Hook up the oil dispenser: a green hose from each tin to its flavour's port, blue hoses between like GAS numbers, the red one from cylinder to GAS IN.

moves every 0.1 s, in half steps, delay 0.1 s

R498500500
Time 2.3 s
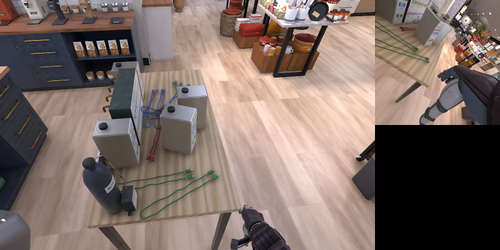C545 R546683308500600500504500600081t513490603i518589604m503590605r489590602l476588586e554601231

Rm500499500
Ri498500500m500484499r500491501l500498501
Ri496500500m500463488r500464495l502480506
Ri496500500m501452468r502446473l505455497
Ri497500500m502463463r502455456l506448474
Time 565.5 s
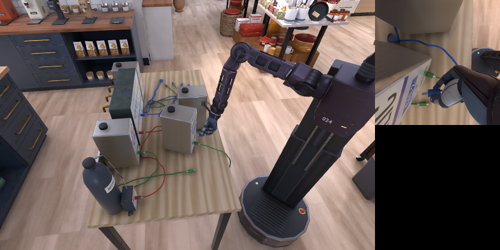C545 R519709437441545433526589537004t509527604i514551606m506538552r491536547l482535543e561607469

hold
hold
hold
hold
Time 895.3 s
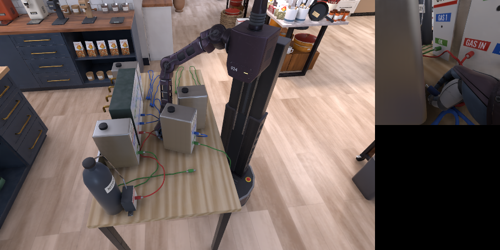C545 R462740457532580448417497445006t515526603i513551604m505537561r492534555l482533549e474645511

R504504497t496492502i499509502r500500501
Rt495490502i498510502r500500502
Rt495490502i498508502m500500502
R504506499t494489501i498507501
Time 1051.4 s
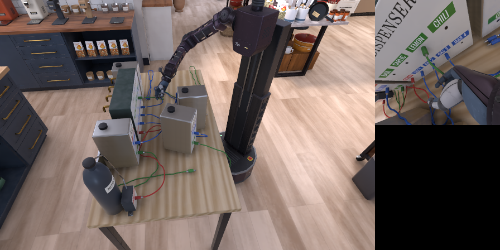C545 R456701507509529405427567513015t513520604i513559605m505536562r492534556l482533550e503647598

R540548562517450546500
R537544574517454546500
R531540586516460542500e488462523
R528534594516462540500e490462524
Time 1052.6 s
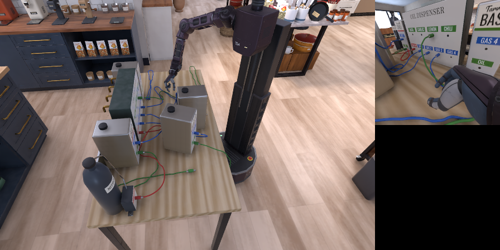C545 R470719555528573438409501459015t513520604i513559605m505536562r492534556l482533550e499629610

R504498511
hold
hold
hold
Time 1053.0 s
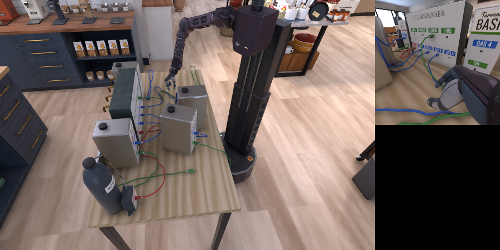C545 R470719559527575440410498457015t513520604i513559605m505536562r492534556l482533550e499628611

hold
hold
R500500498
hold
R502500498
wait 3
B497502505
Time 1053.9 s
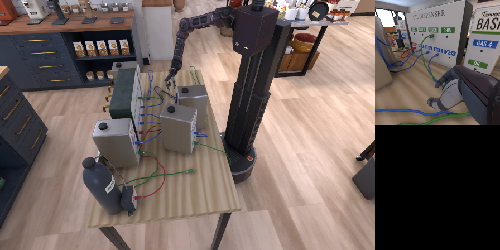C545 R470720559527575440410498457015t513520604i513559605m505536562r492534556l482533550e499628611

B489506516
R504498497500500502500 B478512532
B467518547
B459522559
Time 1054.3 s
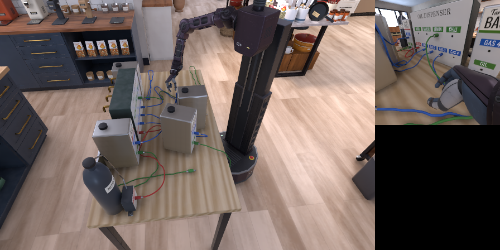C545 R473720554530575441412498453015t513520604i513559605m505536562r492534556l482533550e502628607

B453524567
B450524571
B451524570
B455523565
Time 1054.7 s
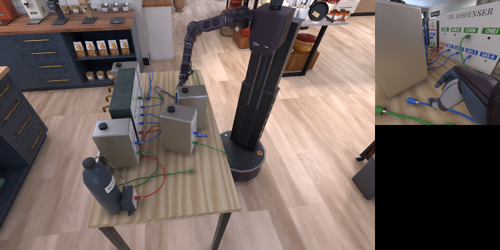C545 R498720535540575448422497437015t513520604i513559605m505536562r492534556l482533550e514628593

B462520555
B470516543
B481510528
B492504512
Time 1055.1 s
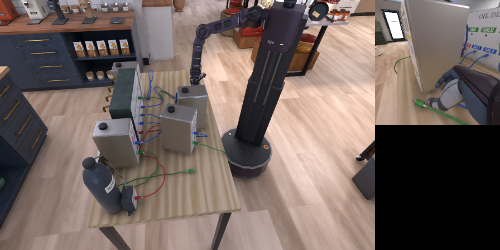C545 R520719523548575455434497425015t513520604i513559605m505536562r492534556l482533550e526628582

hold
hold
hold
hold
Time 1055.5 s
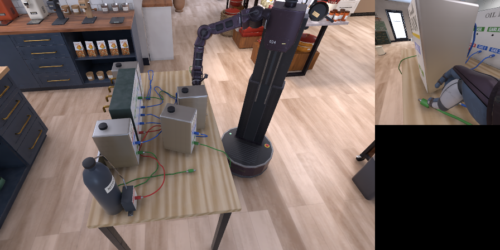C545 R522720522549575456436497423015t513520604i513559605m505536562r492534556l482533550e528628581

hold
hold
hold
hold
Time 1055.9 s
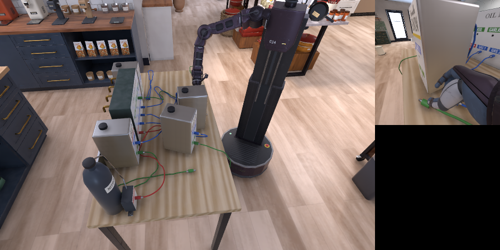C545 R523720522549575456436497423015t513520604i513559605m505536562r492534556l482533550e528628581

hold
hold
R504504499
R502512500
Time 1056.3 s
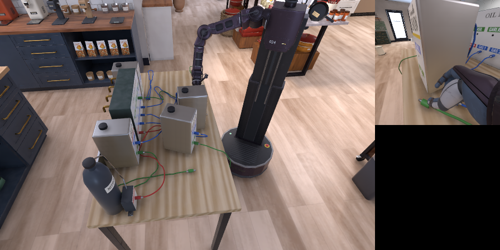C545 R522720522549575456436497423015t513520604i513559605m505536562r492534556l482533550e528628581

R502520502
R504526501
R502528502
R502530502500502500500
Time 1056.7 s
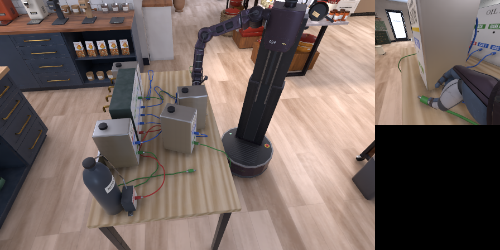C545 R523724522549575456436497423015t513520604i513559605m505536562r492534556l482533550e529631579

R502530500
R502528500
R502522500
R502518502
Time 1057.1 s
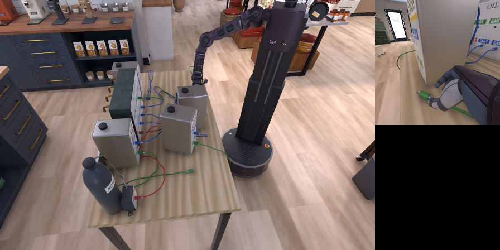C545 R522730522549575456435497424015t513520604i513559605m505536562r492534556l482533550e531637576

hold
hold
hold
R508504490500504500500
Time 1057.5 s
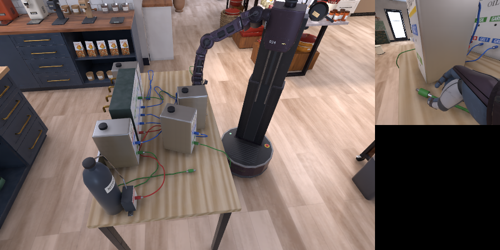C545 R523732522549575456435497424015t513520604i513559605m505536562r492534556l482533550e532639575

R516512479500508502500
R525520471502510502500
R525524469502510500500
R518528478500508500500
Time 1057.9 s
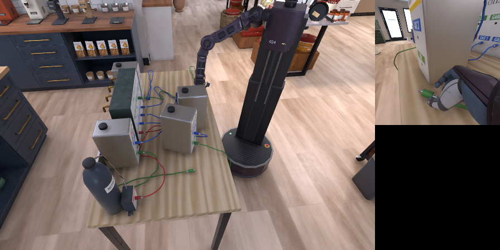C545 R526735518546576454431498427015t513520604i513559605m505536562r492534556l482533550e533641574

R508528488
R503522495
R502514500
hold
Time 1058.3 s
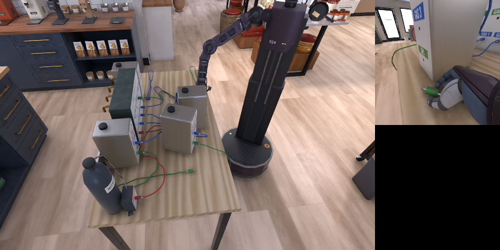C545 R527740516545575452429497429015t514520605i513559605m505536562r492534556l482533550e537647571

R504506499
Rt497501500
Rt498511498i501490498m500500499r500500499l500500499
Rt499522493i502480493m500500497r500500497l500500498
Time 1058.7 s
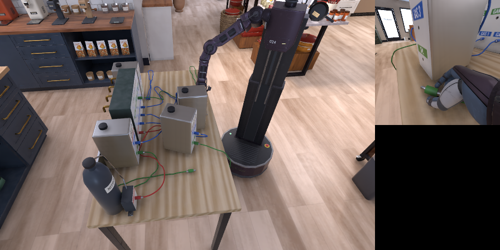C545 R527740516545575452429497429014t516521604i513559605m505536562r492534556l482533550e537647571

Rt501530488i504472488
Rt500526488i504477489m500500497l500500498
R502498500t500525489m500500497r500500498l500500498
R504492499i504477490r500500498
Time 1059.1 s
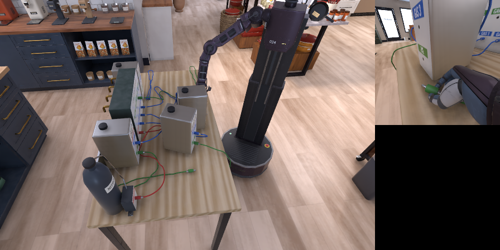C545 R527741516545576452429497429004t516528603i513551603m505536559r492534553l482533547e537648570

R502478500t501525489m500500497r500500498l501501498
R502458500t500519493i503482494r500500498
R502446500t499511497i502489497m500500497r500500498l500501498
R504446499t499512496i502487496r500500498
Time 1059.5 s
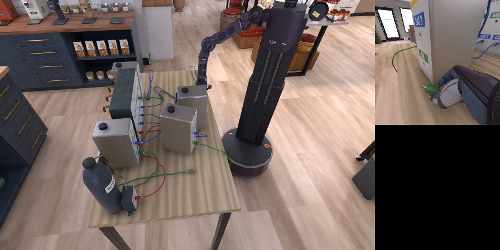C545 R527735516545576452429497429003t515529603i513553604m505536556r492534551l482534545e534643573

R504458499t500515495i503484494r500501498l500500498
Rt501519493i503481493m500501499r500501498l500501499
Rt501517494i503483494m500501499l500501499
Rt500511496i502488496r500501499
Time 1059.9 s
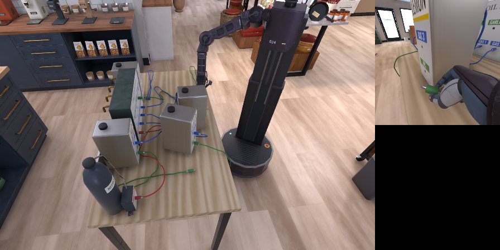C545 R527729516545576452429497429004t514528604i513553605m505537554r492534548l482535543e531636578

Rm500501499
R502498500
Rr500501499
hold
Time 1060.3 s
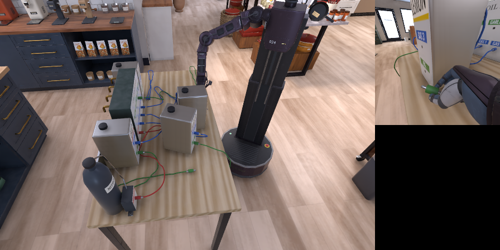C545 R527729516545576452429497429005t514528604i513553605m505538552r492535548l482535543e531637578

hold
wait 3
R508500498502502498500
R515500495503506493500
R525498493504508489500
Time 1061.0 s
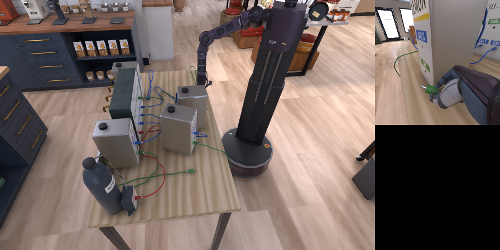C545 R528729515545575452429499430005t514528604i513553605m505538552r492536547l482535543e531637578

R535498491506510487500
R544498487506516480500e500500498
R552498484506520477500e499502496
R557498479507526472500
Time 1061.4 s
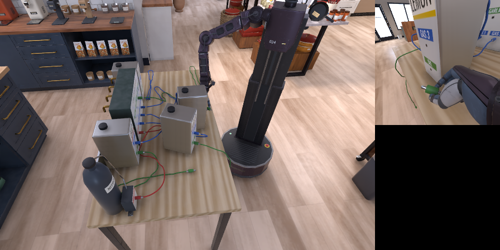C545 R535728513549572451423510437005t514528604i513553605m505538552r492536547l482535543e531636578

R561500476507532470500
R562500474506540468500
R558502473506546468500
R554504471506552468500
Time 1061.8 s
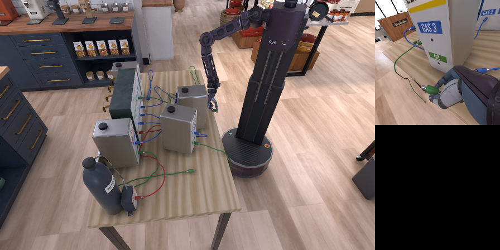C545 R547728508550563441414529458005t514528604i513553605m505538552r492536547l482535543e532638577

R547506471504556469500
R541506470503560471500
R533506471501564471500
R523506473499566472500
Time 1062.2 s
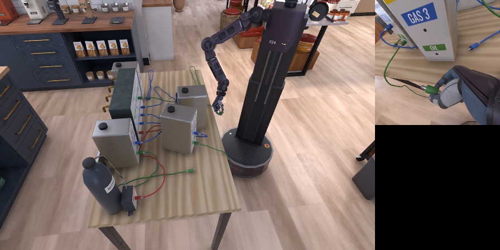C545 R555729502536555425413549494005t514528604i513553605m505538552r492536547l482535543e534643571

R516506477499566472500
R506504480497566472500
R497502484497566472500
R488502488497566472500
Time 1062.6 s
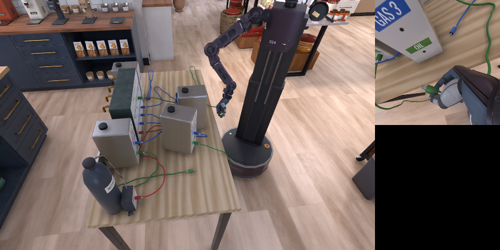C545 R556730497508549413431565530005t514528604i513553605m505538552r492536547l482535543e539650566

R478500490495566473500
R472500493493564473500
R468500494491560475500
R466498494492552479500
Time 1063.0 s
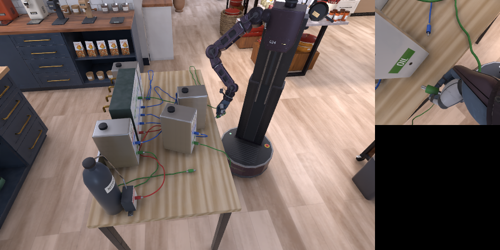C545 R550730495478547414465578552005t514528604i513553605m505538552r492536547l482535543e542653564

R466498494493546483500
R469498496493538485500
R475498497494528489500
R479498496495520493500
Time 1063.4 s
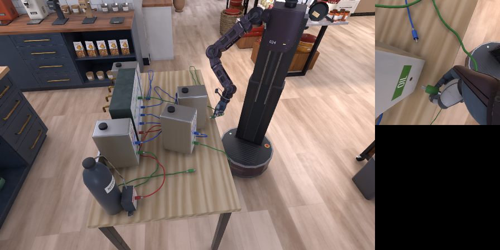C545 R543730495458546422491583554005t514528604i513553605m505538552r492536547l482535543e542654564

R483500497497512496500
R487500498498506498500
R492498500
R498498498500500500500
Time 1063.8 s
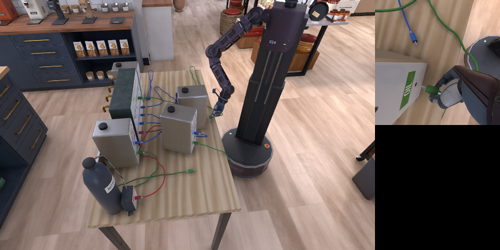C545 R539730494453546424497585553005t514528604i513553605m505538552r492536547l482535543e542653563

hold
R502500500
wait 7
R498500500
R492500500
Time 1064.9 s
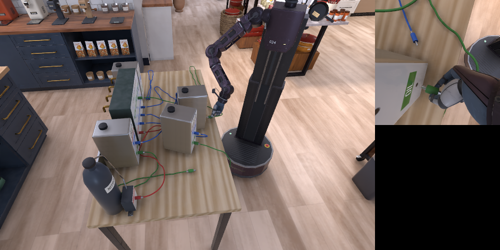C545 R539730494454546424497585553005t514528604i513553605m505538552r492536547l482535543e542653563

R490500500
R491500498500500498500
R496500499
hold
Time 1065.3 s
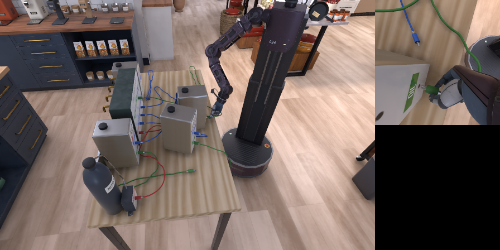C545 R537730494454546424498585553005t514528604i513553605m505538552r492536547l482535543e541653564

hold
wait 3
R498498498
R496498499500498502500
R493498497
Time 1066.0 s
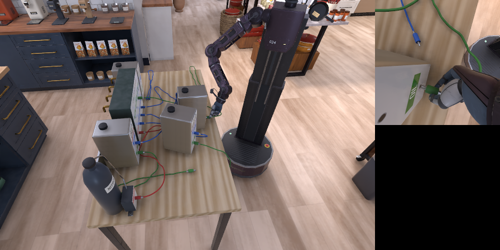C545 R536730494454546424498585553005t514528604i513553605m505538552r492536547l482535543e541652564

R492498500
R492498500
R492500500
R489500498t501515495i502485495
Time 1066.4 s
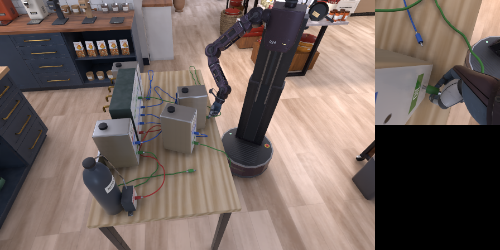C545 R534730494455546424497585553005t513528603i513553605m505538552r492536547l482535543e541652564

R487500498t502518493i503482493
R489498498500502500500t503520492i504479491
R491498498t504523490i505476489
Rt504525489i505474488
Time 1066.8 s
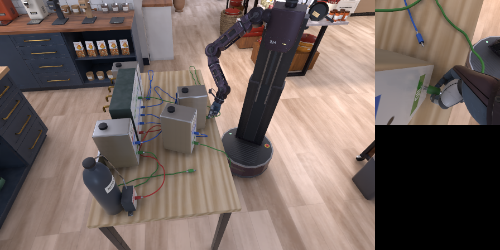C545 R534730494455546424498585553004t511529603i513553605m505538552r492536547l482535543e540652564

Rt505526488i506472487
hold
R496496499t506526487i506471486
R500494498
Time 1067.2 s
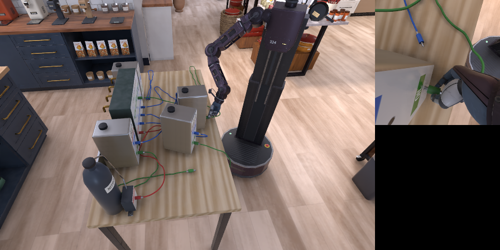C545 R533730494454546424498585553003t511530603i513553605m505538552r492536547l482535543e540652564

R500494498
R495496497
R491496498
R487496498
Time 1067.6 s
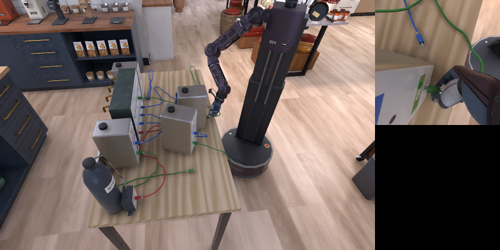C545 R534730494455547424498585553003t512531603i513554605m505538552r492536547l482535543e540651564

R485498499
hold
R491498498
hold
hold
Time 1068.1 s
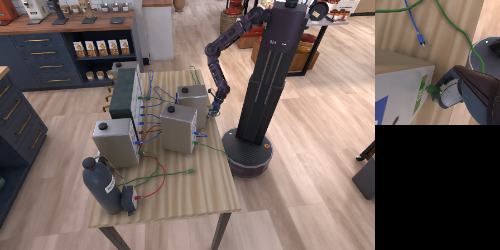C545 R533730494455547424498585553003t511531603i513554605m505538552r492536547l482535543e540651564

R498500500t504523490i505473488m500500501r499500501
R502500502t503510497i503485495m500498503r499500503l501499503
R502502502t502495501i501500499m500499505r500498507l501498505
R502502502t501490501i500505500m500499505r500499505l501498506
Rt501489501i499506500m500500504l500499505
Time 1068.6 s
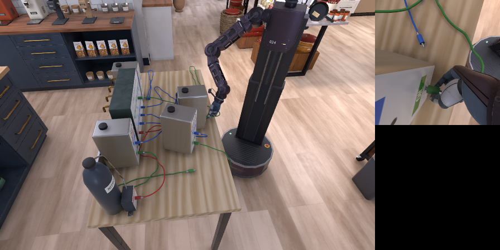C545 R533730494454546424498585553005t512528604i513555605m505537556r492534551l483534546e540651564

Rt500491501r500500502l500499504
Rt500496500m500500502l500500503
Rt500499500i500500501m500500502r500500502
Rt500501500i500499500r500500501l500500502
Rm500500502l500500501
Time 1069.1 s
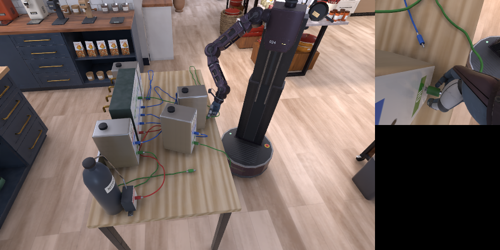C545 R533730494454546424498585553017t512519604i512560606m505536560r492534555l482533551e540651564

Rm500500502
hold
hold
Rl500500499
hold
hold
Rl500500499
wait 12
Rl501501500
hold
hold
R511500502
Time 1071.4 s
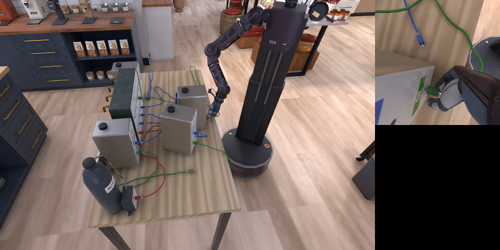C545 R533730494454546424498585553016t513519604i513559605m505536562r492534555l483533550e540651564

R519500504
R525502505
R525500503
R517500503
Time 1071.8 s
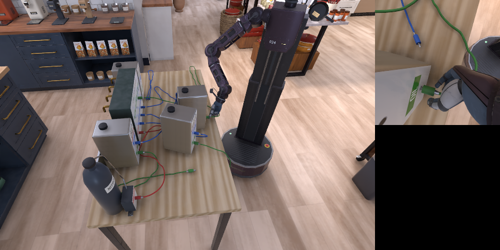C545 R536730495454546424498585553016t513519604i513559605m505536562r492534555l483533550e541652564

hold
hold
hold
Rl500499500
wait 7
Rl500501500
hold
hold
hold
hold
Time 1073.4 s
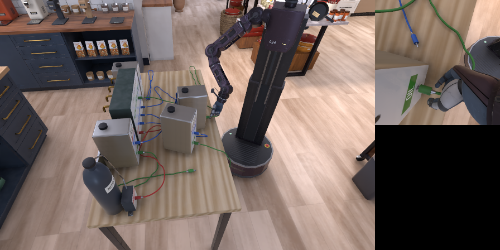C545 R537730495454546424498585553016t513519604i513559605m505536562r492534555l482532551e541653564

hold
Rl500499501
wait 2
R502500498
R502502498t500505500i500495500l500500499
hold
Rt500505500i500495500
Rt500504500i500495500
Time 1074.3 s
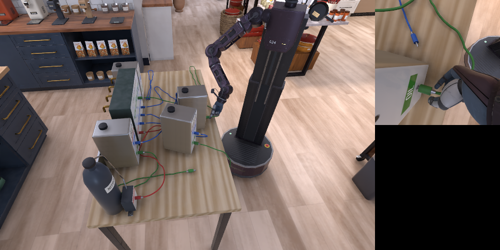C545 R537731495454546424498585553010t513523604i513555605m505536562r492534555l482532550e541653564

Rt500504500i501495500
Rt500504500i501495500
Rt500504500i501495500
Rt500504500i500495500
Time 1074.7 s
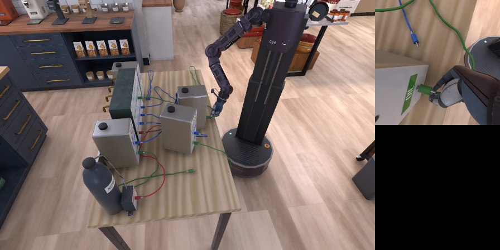C545 R537731495454546424498585553003t513528605i514550606m505536562r492534555l482532550e541653564

Rt500505500i500495500
Rt500501500i500495500
Rt501510497i502489496m500500499
Rt502519493i504480492m500500497r500500498l501500498
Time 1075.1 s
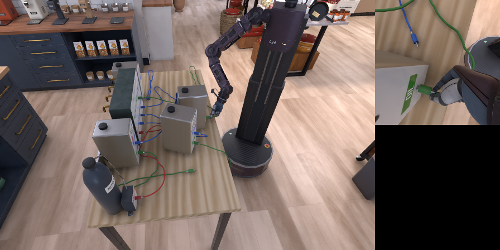C545 R537731495454546424498585553000t512529605i513547606m505536562r492534555l482532550e541653564

Rt503526489i505475487
R500498498i505475487m500500497r500500498
R496498499t503525489i505474487m500500497r500500498l501500498
Rt503525488r500500498
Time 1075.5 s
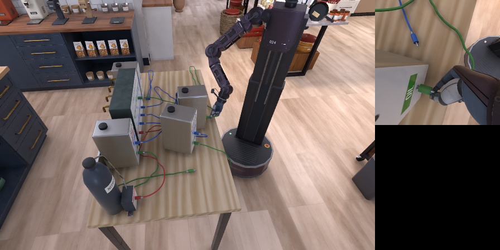C545 R537731495454546424498585553000t513531605i514546606m505536559r492534553l482532548e541653564

R496500499t503528486i506471484m500500497r500500498l501500498
Rt504530484i507469481r500500498l500500498
Rt504530484i507468481m500500497r500500498
Rr500500498l500500498
R496498499r500500498l500501498
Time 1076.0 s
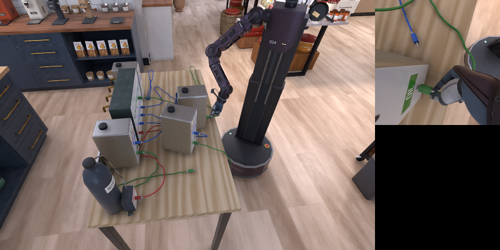C545 R537731495454546424498585553000t512532604i514546606m506537555r492534550l482533545e541653564

R493494497
R489494496m500501499r500501498
R487494494
R485496495
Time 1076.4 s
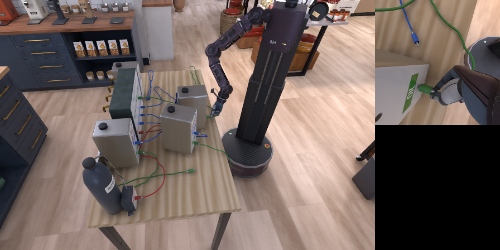C545 R537730495455546424498585553000t512532604i513546606m506537553r492534548l482533544e541652564

R483496495
R478496494
R477496494
R477494494
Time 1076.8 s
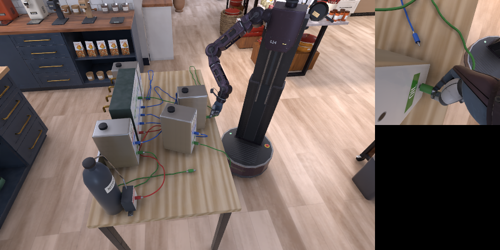C545 R536730494455547424498585553000t511533604i513546606m506538553r492535548l482533544e541652564

R477494494
R476494492
hold
hold
